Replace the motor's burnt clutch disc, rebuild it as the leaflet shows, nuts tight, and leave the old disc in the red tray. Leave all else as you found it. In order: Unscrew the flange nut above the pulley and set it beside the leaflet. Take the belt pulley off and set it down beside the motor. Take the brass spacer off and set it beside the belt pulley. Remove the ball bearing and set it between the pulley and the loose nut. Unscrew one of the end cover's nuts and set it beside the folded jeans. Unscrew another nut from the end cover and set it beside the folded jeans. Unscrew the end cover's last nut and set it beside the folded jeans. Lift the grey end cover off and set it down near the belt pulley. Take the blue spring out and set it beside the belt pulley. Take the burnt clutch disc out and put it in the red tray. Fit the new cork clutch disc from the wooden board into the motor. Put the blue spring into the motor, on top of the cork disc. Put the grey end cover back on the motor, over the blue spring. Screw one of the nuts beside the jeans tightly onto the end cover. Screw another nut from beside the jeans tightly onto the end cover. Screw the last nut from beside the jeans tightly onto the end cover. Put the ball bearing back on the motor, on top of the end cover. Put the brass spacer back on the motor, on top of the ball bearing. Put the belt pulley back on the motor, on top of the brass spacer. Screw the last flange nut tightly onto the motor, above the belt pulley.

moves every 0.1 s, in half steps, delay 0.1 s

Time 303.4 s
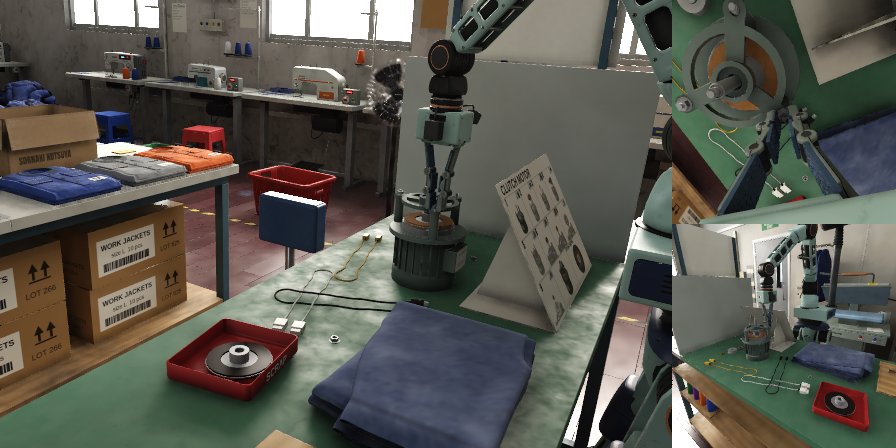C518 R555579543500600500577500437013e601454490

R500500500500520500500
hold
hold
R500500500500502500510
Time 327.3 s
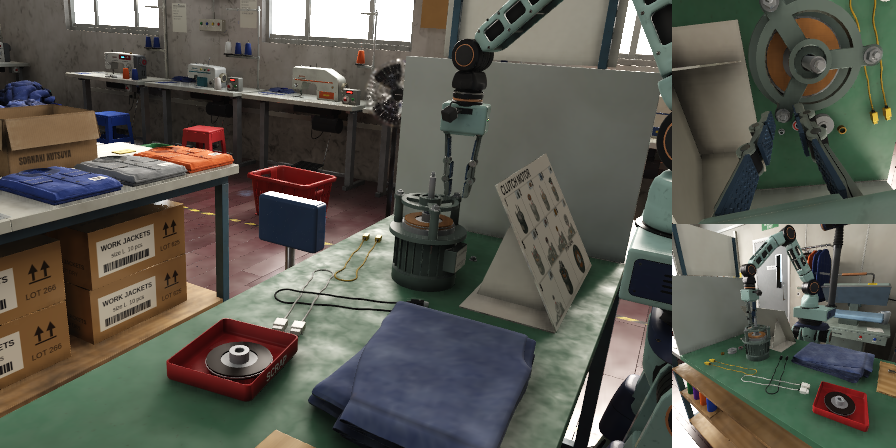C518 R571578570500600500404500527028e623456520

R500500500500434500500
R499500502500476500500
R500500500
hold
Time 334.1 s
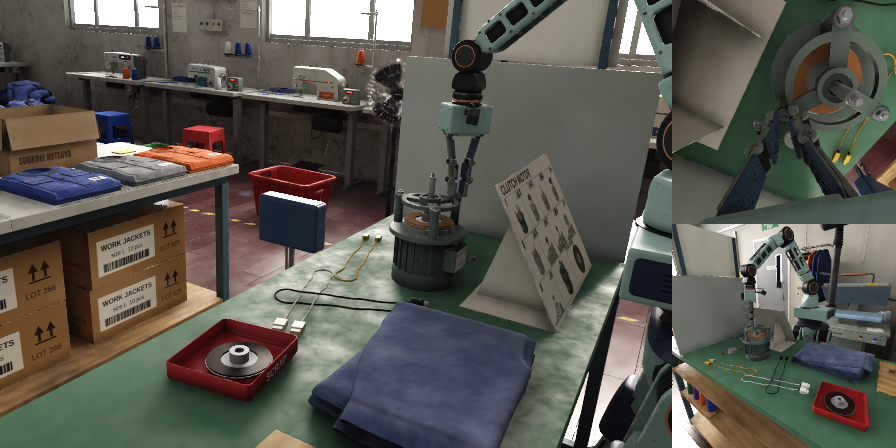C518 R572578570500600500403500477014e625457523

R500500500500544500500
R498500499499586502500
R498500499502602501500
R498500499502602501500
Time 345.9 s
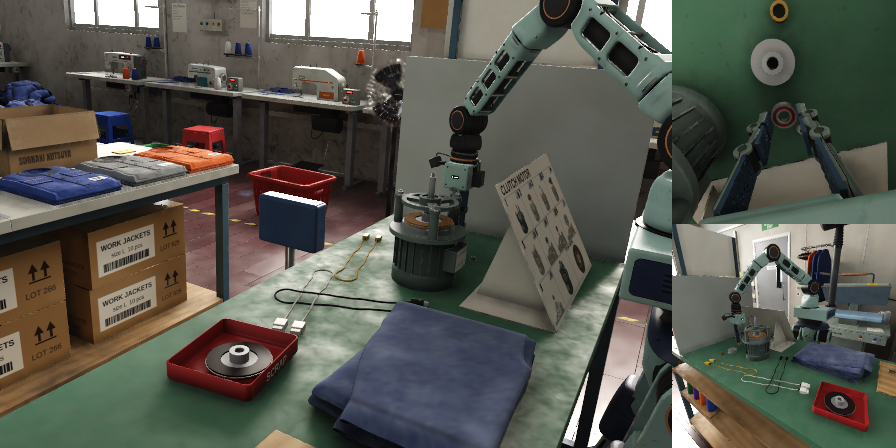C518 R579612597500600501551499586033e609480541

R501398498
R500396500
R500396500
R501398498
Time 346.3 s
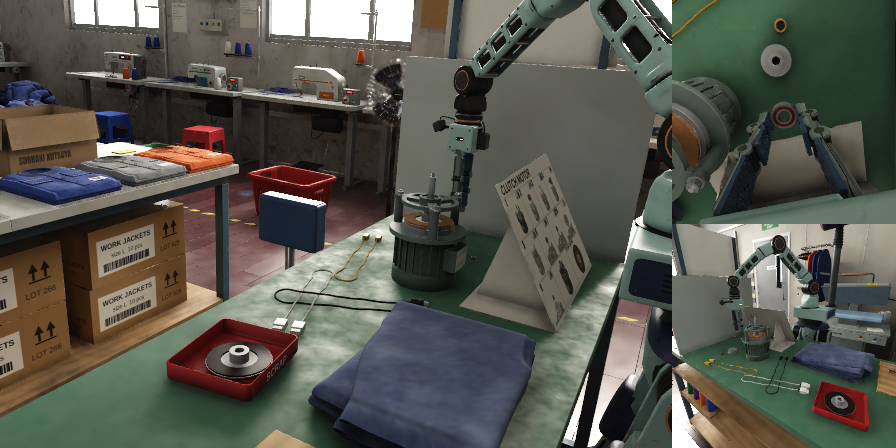C518 R579589597500600500551500586033e613468533

R496400494
R481416471
R463434447
R454448429
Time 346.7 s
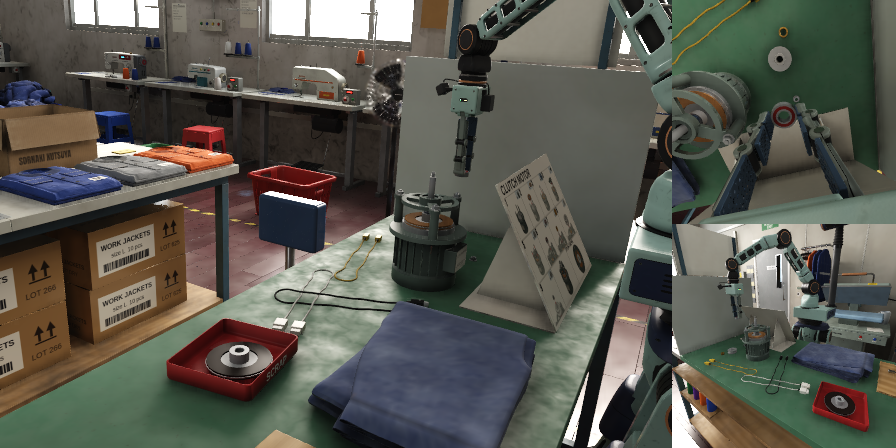C518 R578568594500600500551500586033e617460524

R449456422
R447462421
R445468420
R446478419
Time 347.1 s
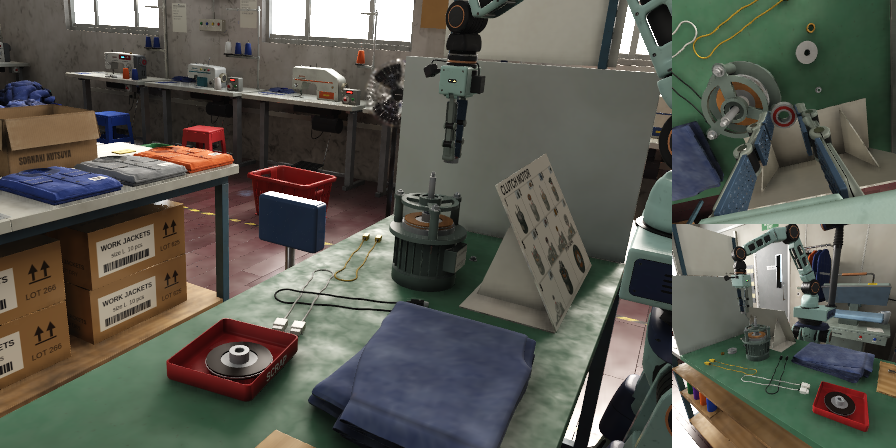C518 R567558578500600500551500586033e616454513

R449490422
R463514442
R479532470
R492526489
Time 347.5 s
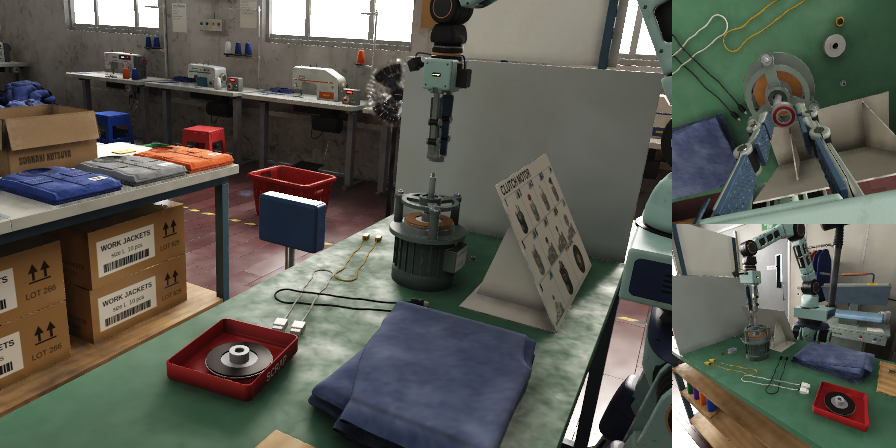C518 R556556562501600500551499586033e615452506

hold
hold
hold
R501502503
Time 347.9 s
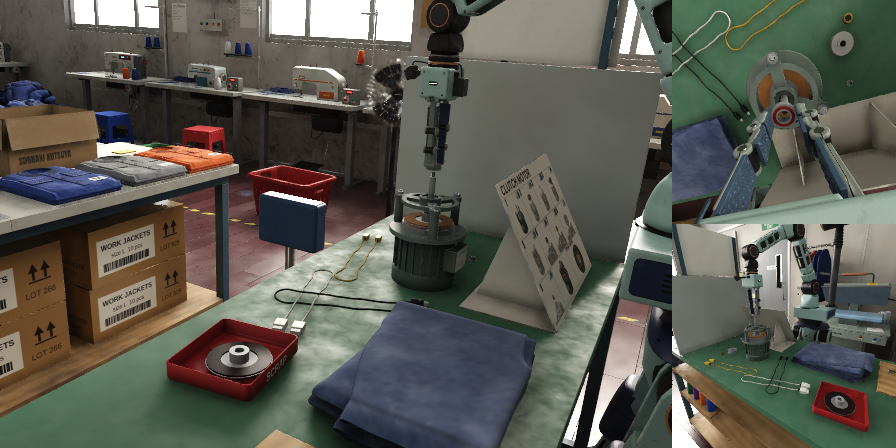C518 R555560561500600500551500586033e614452507

R502506501
R502508501
R500510500
R500510500
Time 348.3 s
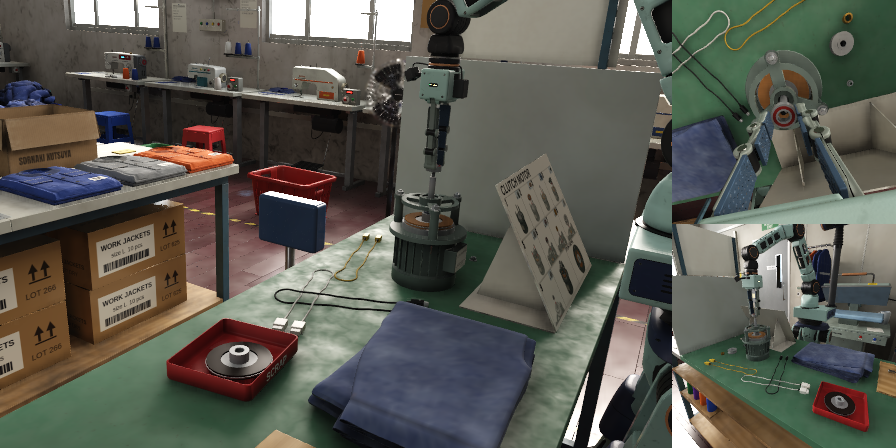C518 R556561561500600500551500586033e614452507

R500510500
R500510500
R500510500
R500512500
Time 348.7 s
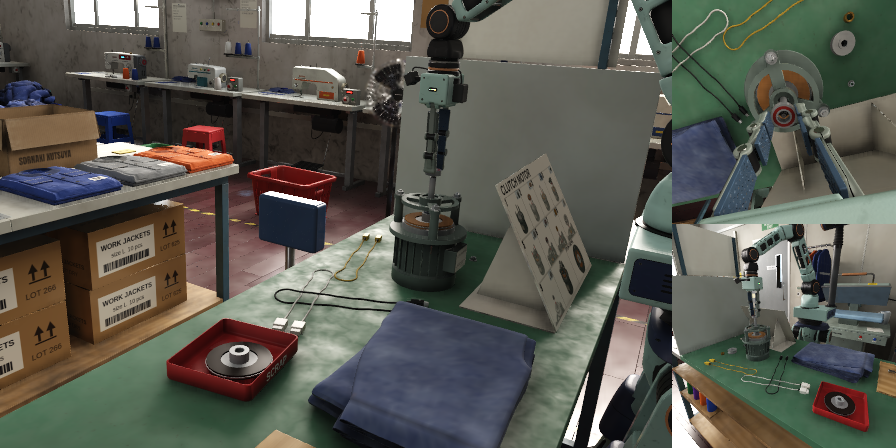C518 R556563561500600500551500586033e613453508

R500512500
R500510500
R500510500
R500510500
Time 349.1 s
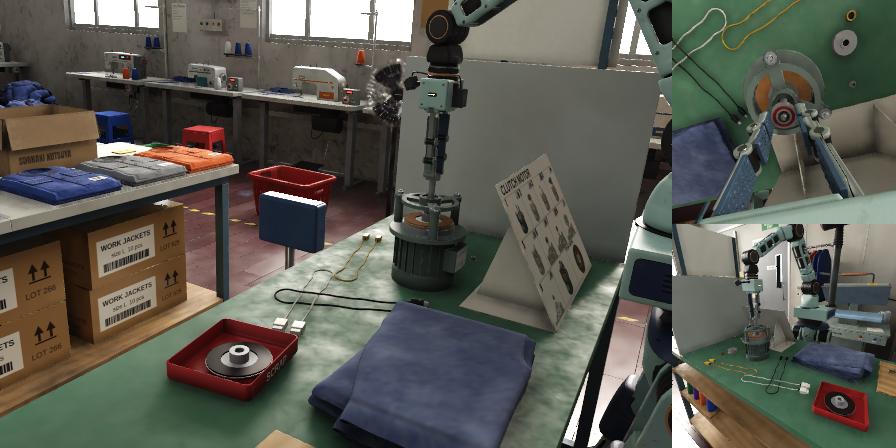C518 R556565561500600500551500586033e612453508

R500510500
R500510500
R500510500
R500510500
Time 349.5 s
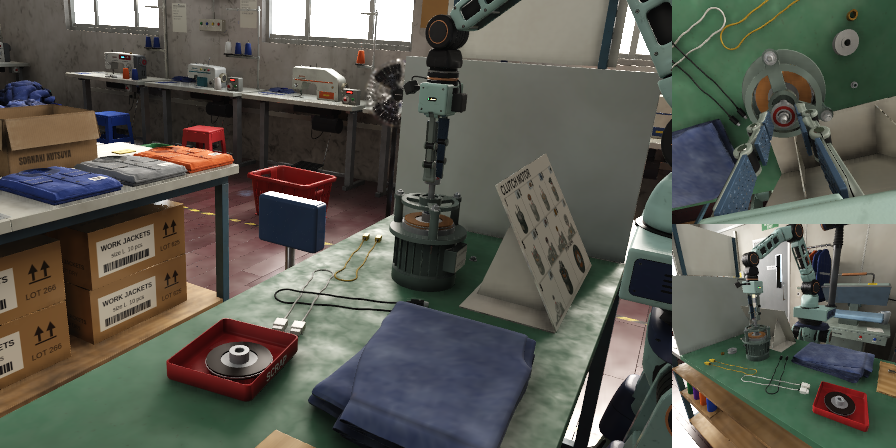C518 R556568561500600500551500586033e612454509

R500512500
R499512502
R499510502
R500510500
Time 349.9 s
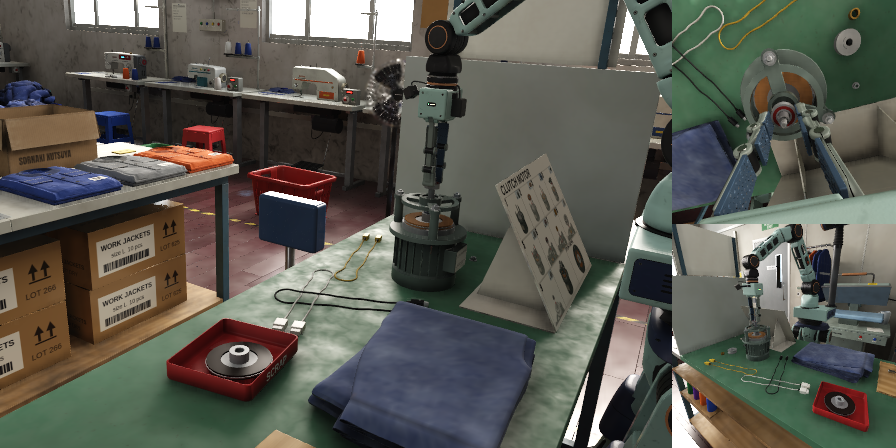C518 R556570561500600500551500586033e611455510

R500510500
R500510500
R500510500
R499510502
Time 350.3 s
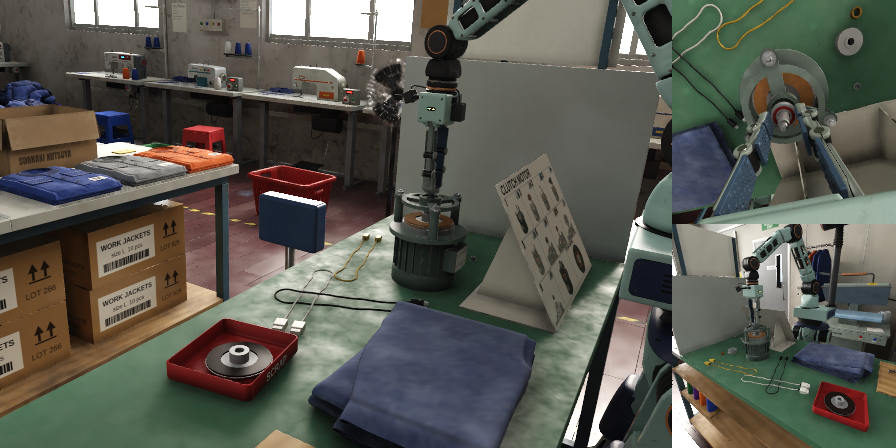C518 R556572561500600500551500586033e610455510

R499512502
R500510500
R500512500
R499510502
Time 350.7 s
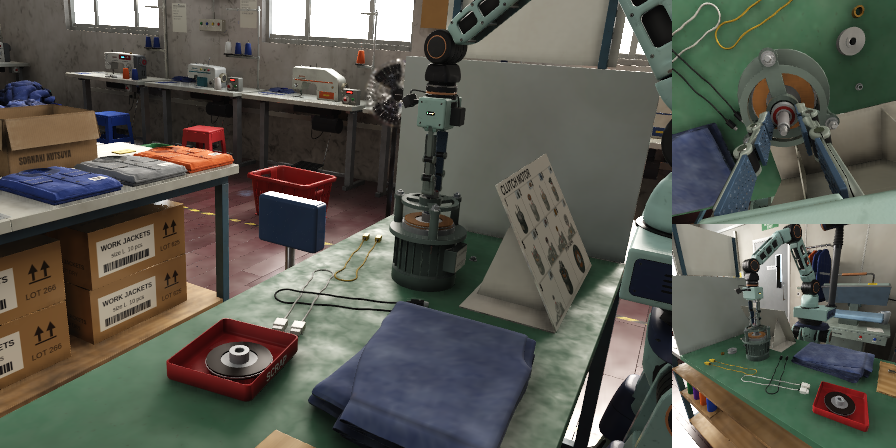C518 R556575561500600500551500586033e609456511

R499506502
hold
hold
R500502500502502501513
hold
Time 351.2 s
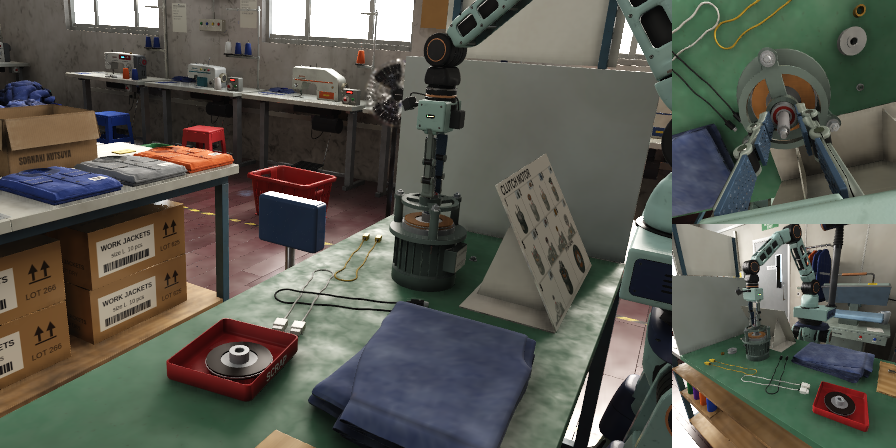C518 R556576561500600500551500586033e609456512

R500502500500500500500
hold
R500482500
R500452500
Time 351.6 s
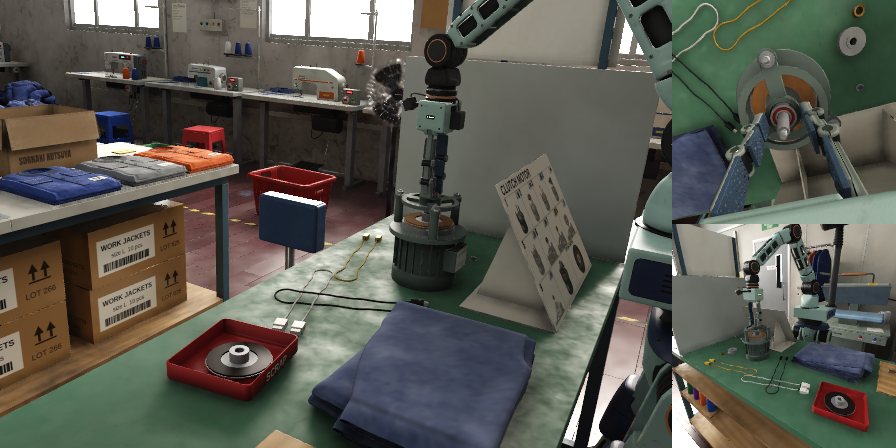C518 R556576561500600500552500586046e609456511

R500424504500500500488
R500410513
R501426540
R503468577
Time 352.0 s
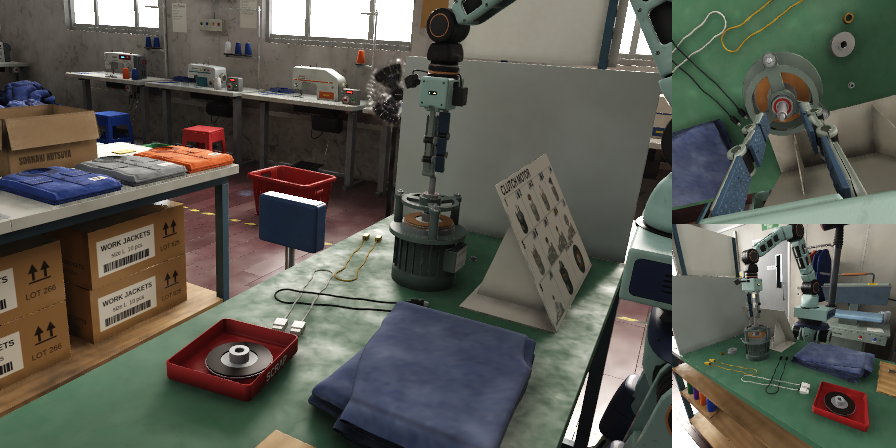C518 R556562562500600500552500586039e613453508

R502508601
R502534603
R501548596
R502560588
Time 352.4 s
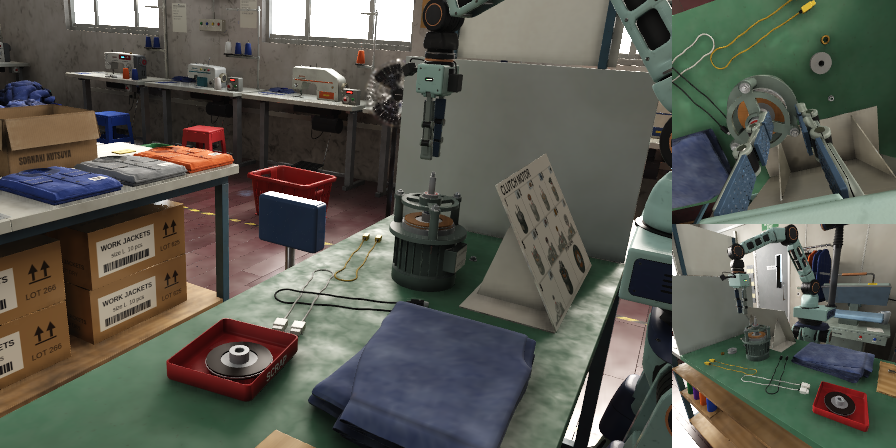C518 R556560581500600500552500586034e610460518

R503572581
R500584573
R500590564
R501596558
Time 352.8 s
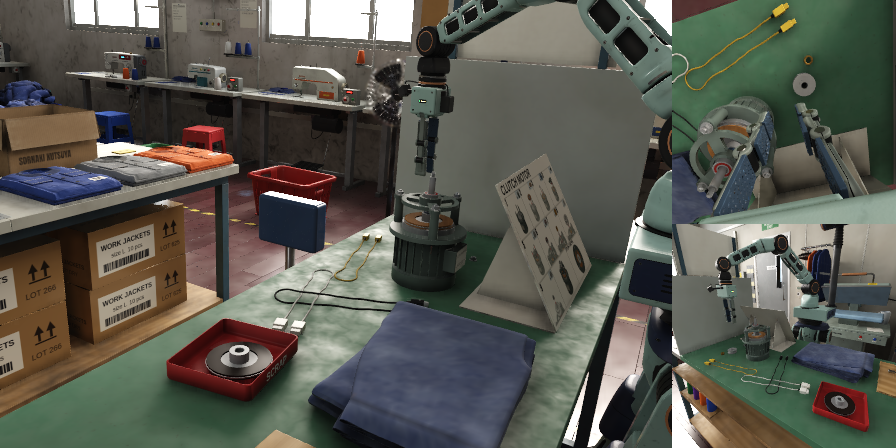C518 R557575599500600499552500586034e604473532

R501596554
R500596551
R500598551
R501598549
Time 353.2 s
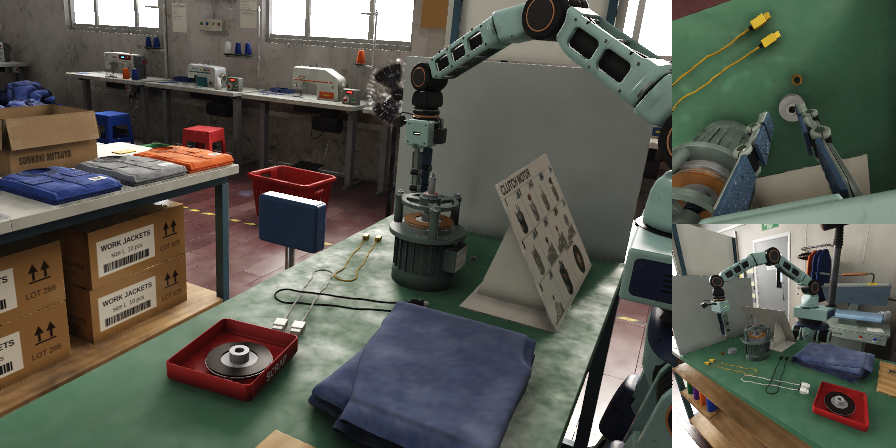C518 R557595610501600499552500586034e600490543

R501590536
R499574520
R498548508
R500522504
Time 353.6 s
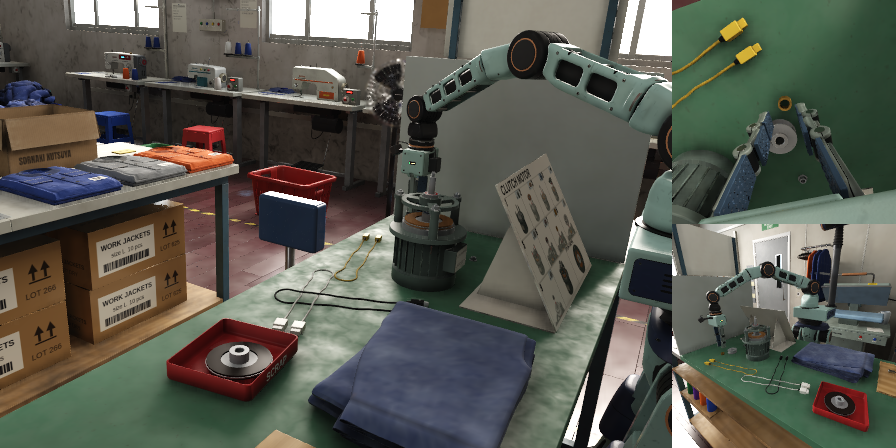C518 R557614618501600499552500586034e598507550

hold
R500500500
hold
R501512498
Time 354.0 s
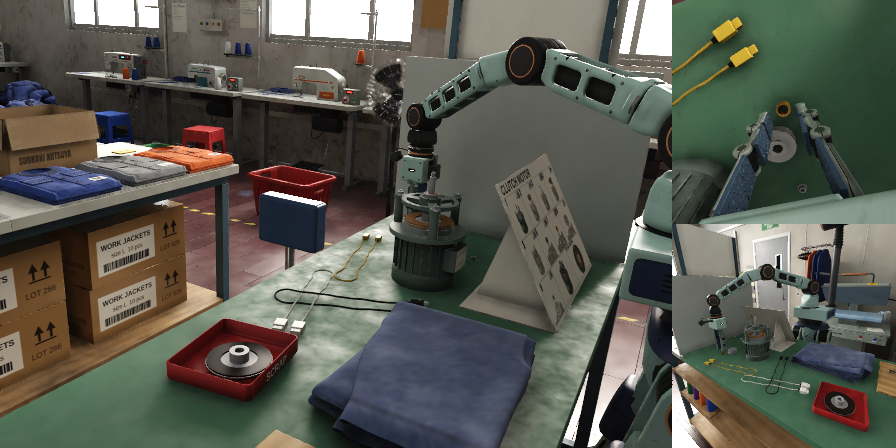C518 R557617618500600500552500586034e598508550

R503532499
R502542501
R499532502
R500518500
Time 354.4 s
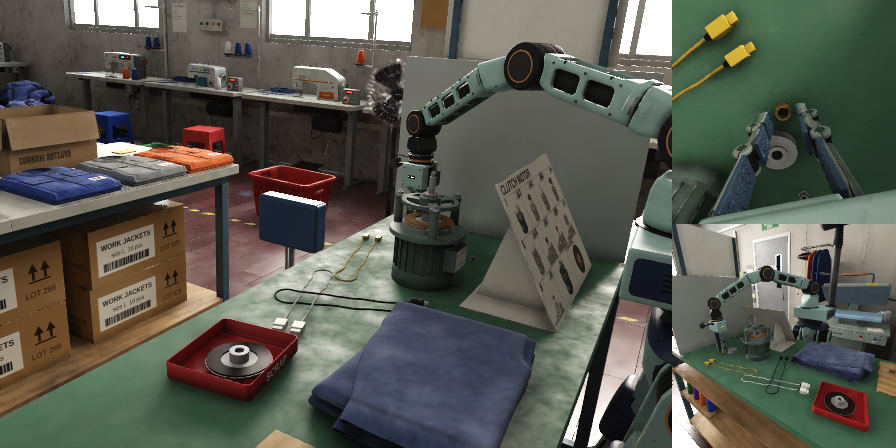C518 R557622618500600500552500586034e598512551

R500506500
hold
R500500500499500502466
R500500500
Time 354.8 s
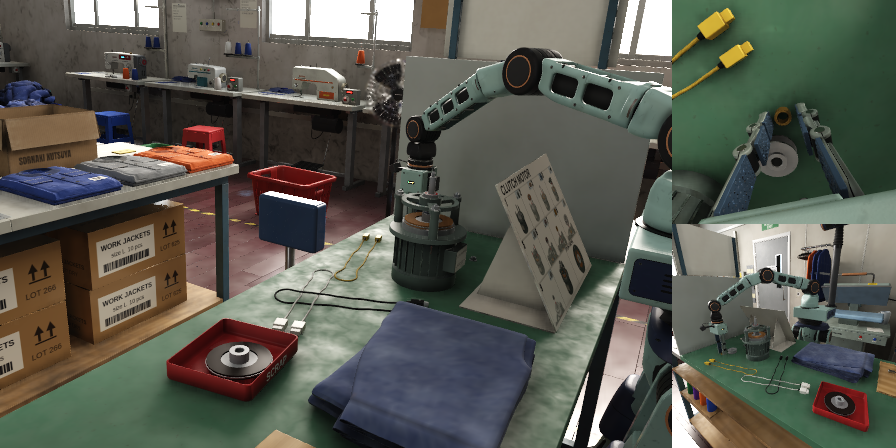C518 R557625618500600500552500586034e598513551

R500500500500500500500
hold
hold
hold
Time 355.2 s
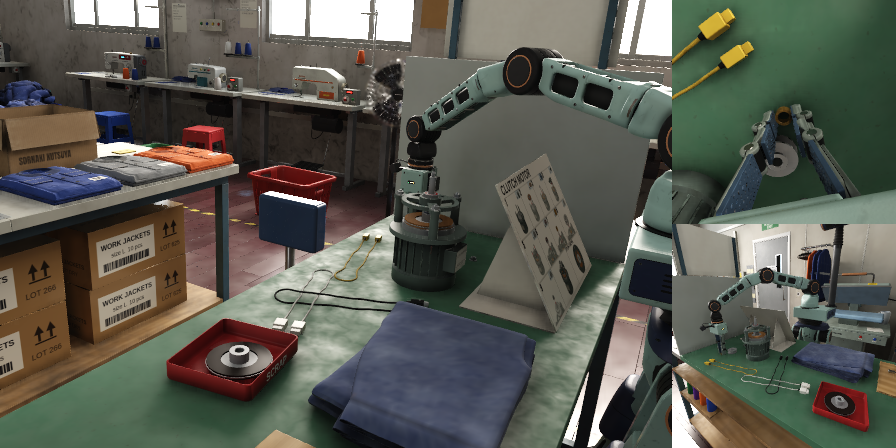C518 R557624618500600500552500586021e598513552

hold
hold
R500466500
R502430496
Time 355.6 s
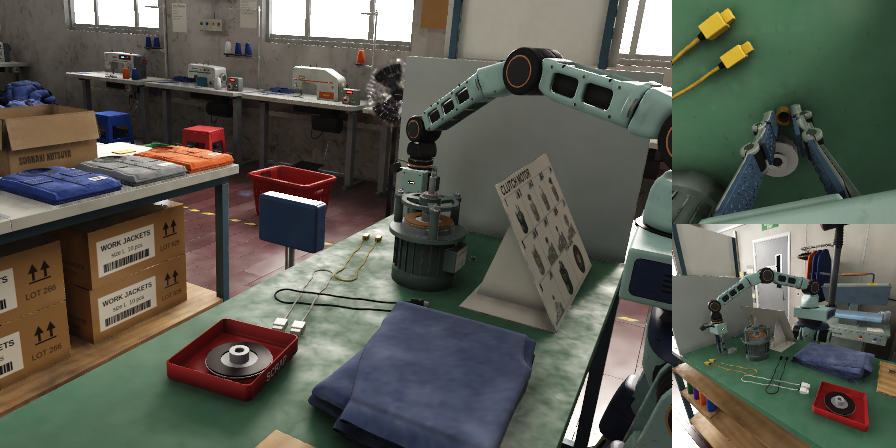C518 R557624618500600500552500586021e598513552

R501406480
R500404462
R498400453
R497400445
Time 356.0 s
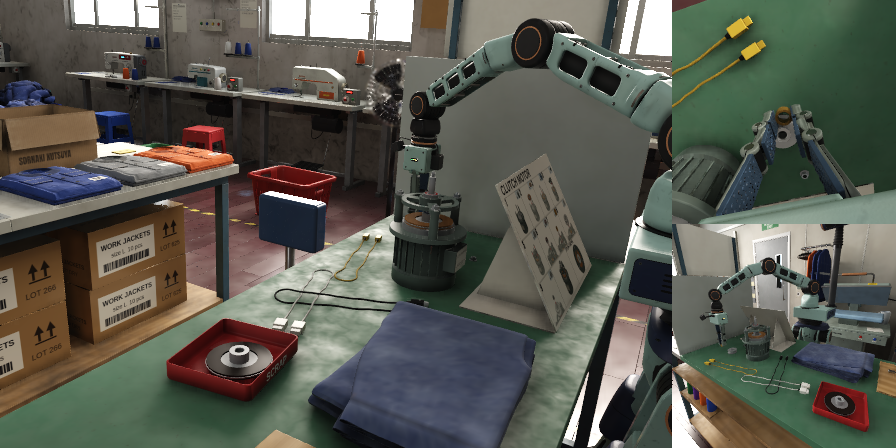C518 R557607615499600501552500586021e600497547

R498402444
R499402442
R500404440
R499408437
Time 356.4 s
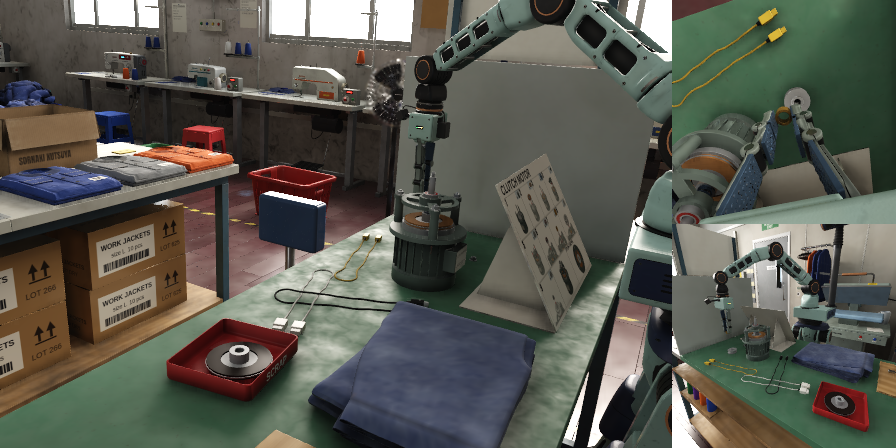C518 R557585603499600501552500586021e603478536

R497412432
R497420423
R497428414
R498438408
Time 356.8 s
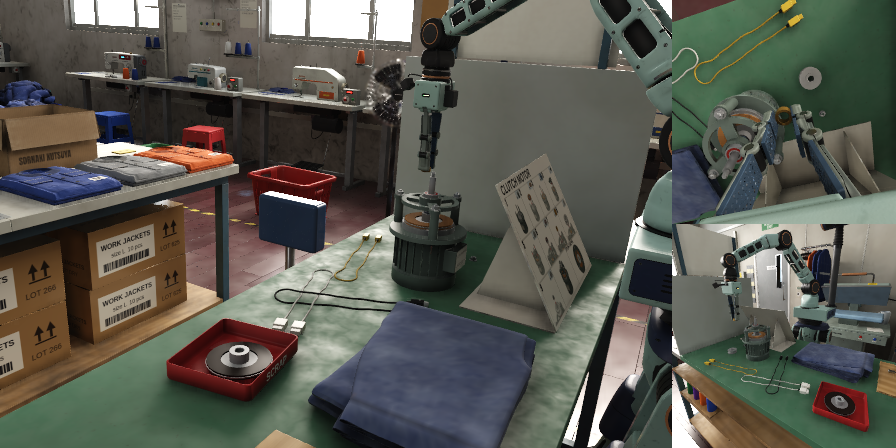C518 R556566588499600501552500586021e608464523

R498456399
R498476399
R498506426
R499530455
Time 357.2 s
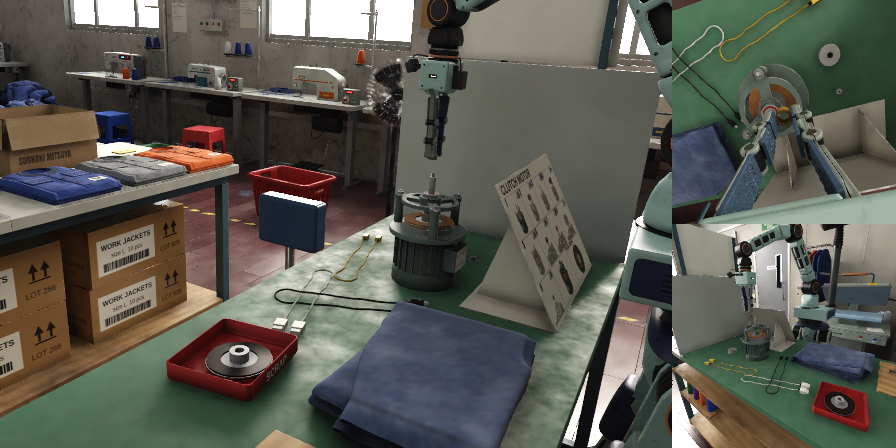C518 R556556567499600501552500586021e614453508

R500528482
R498510495
hold
hold
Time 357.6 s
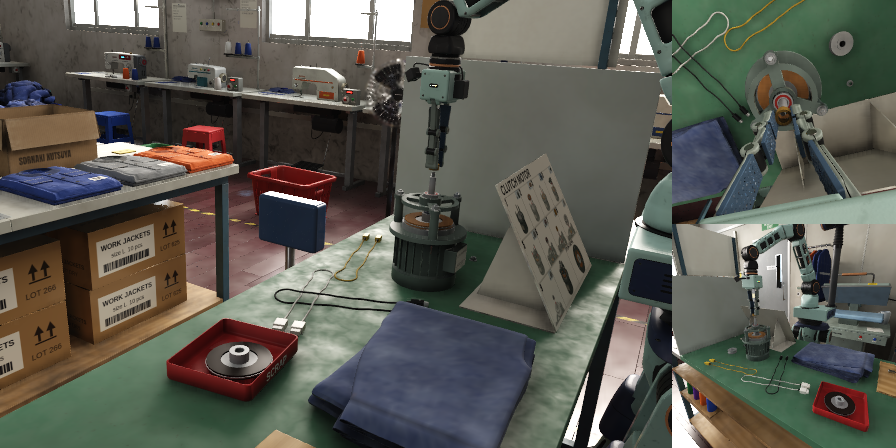C518 R556561561500600500552500586021e614452507

hold
R500504500
R500508500
R498512499
R498512499
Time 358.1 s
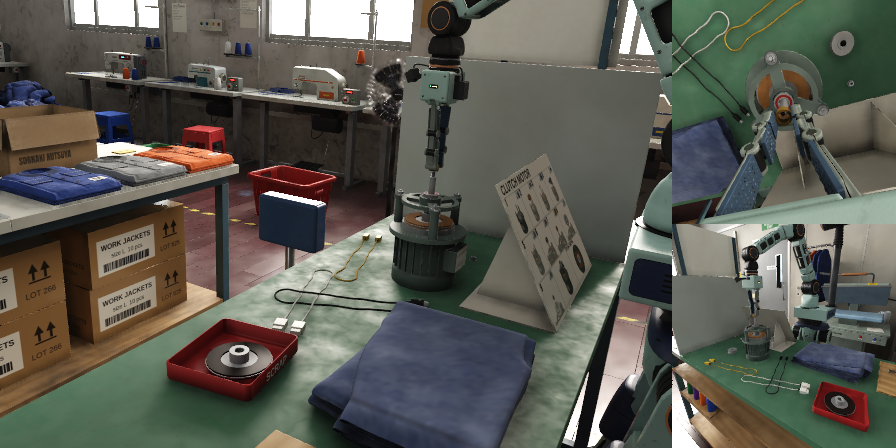C518 R556562561500600500552500586021e613452507

R500510500
R500510500
R500510500
R500512500
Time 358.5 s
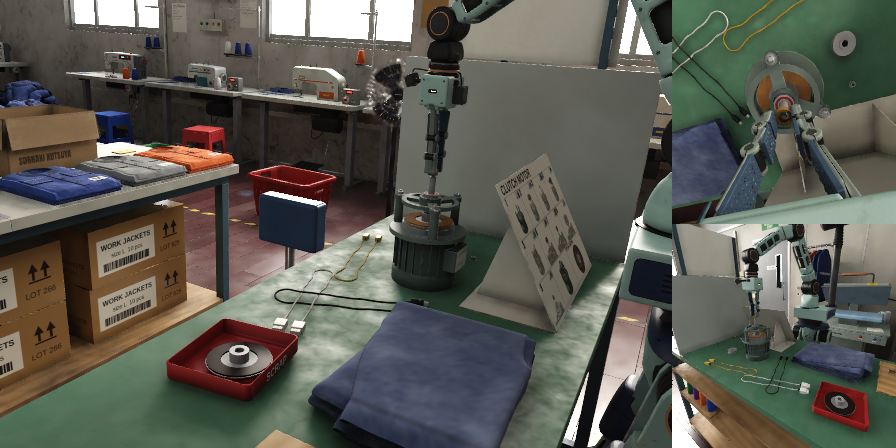C518 R555564561500600500552500586021e613453507

R500512500
R500512500
R499516502
R499514502
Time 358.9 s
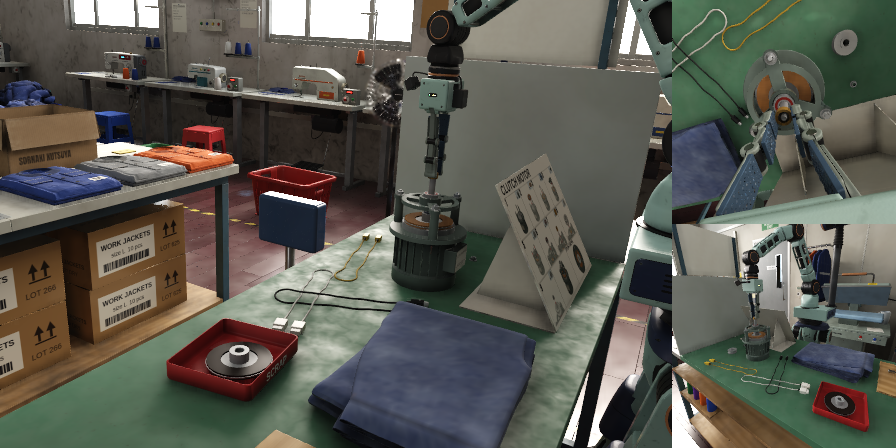C518 R556566561500600500552500586021e612453508

R499508502
R499510502
R497510501
R497510501
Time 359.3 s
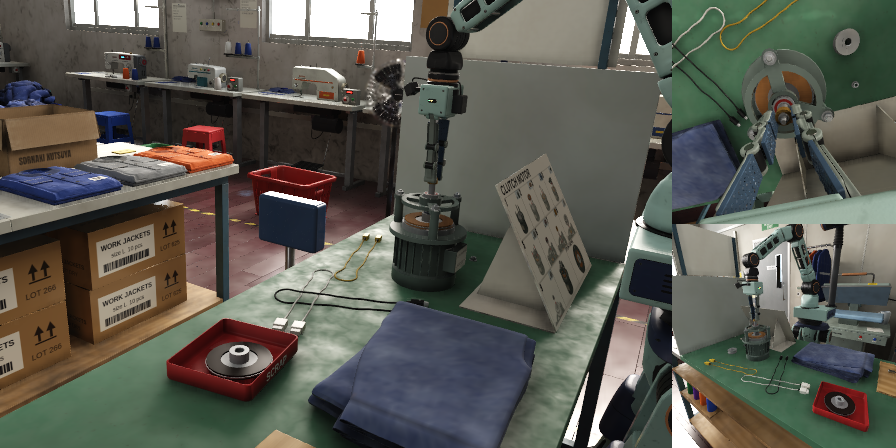C518 R556569561500600500552500586021e611454509

R499510502
R499512502
R499512502
R497512501
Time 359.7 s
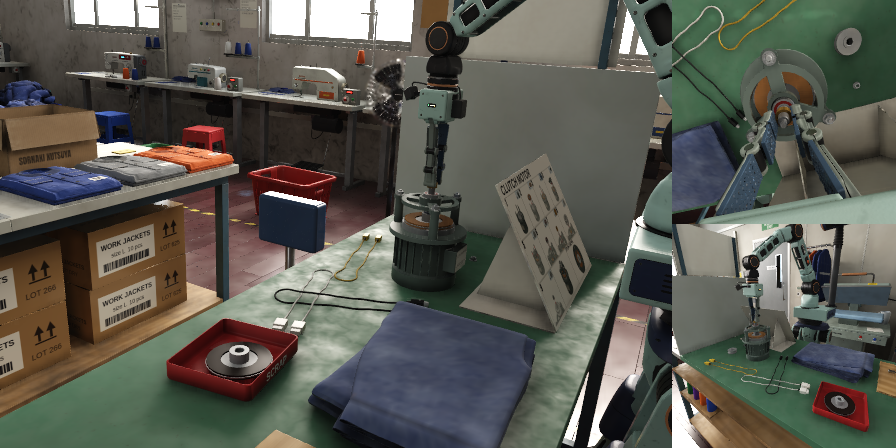C518 R556571561500600500552500586021e611455510

R497512501
R497512501
R499512502
R499510502
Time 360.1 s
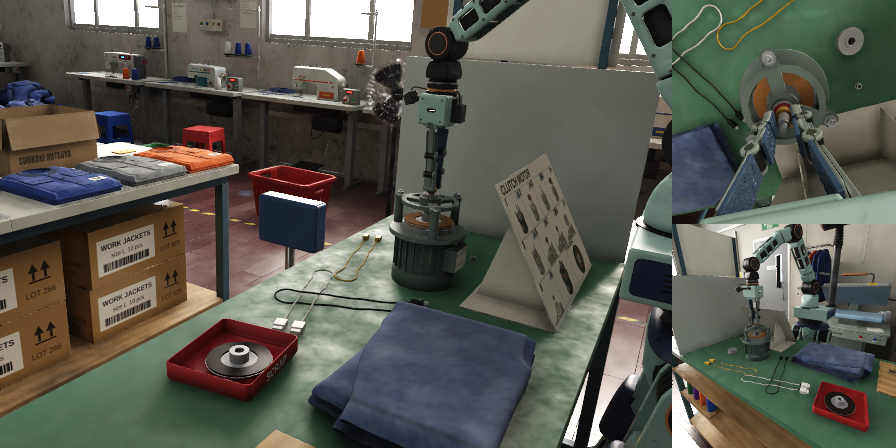C518 R556573561500600500552500586021e610455510

R499506502
hold
R499500502
hold
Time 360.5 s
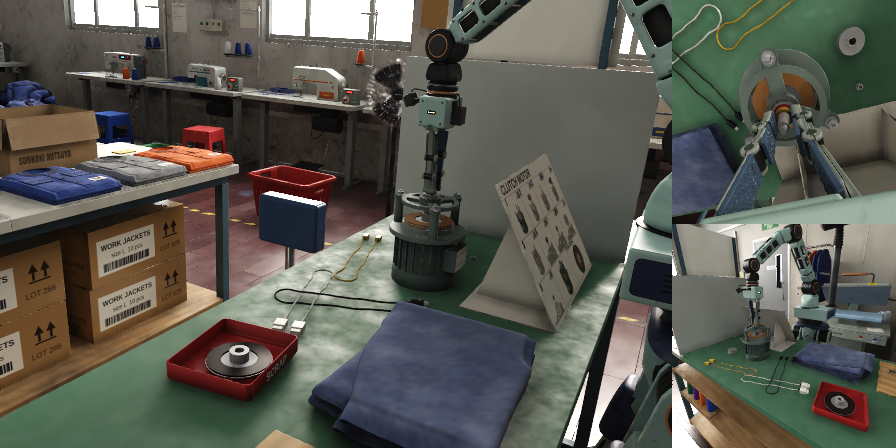C518 R556574561500600500552500586021e610456511

hold
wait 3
R499502502500500500513
hold
hold
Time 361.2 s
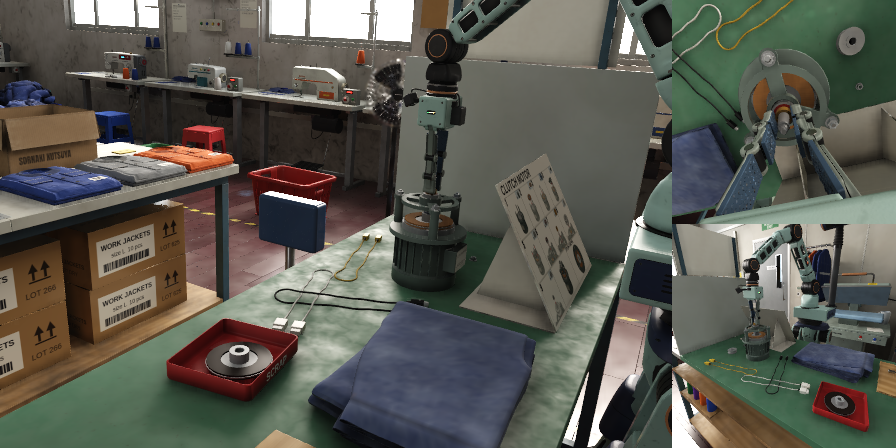C518 R556574561500600500552500586022e610456511

hold
R501498498
R500478500
R500452500500500500537
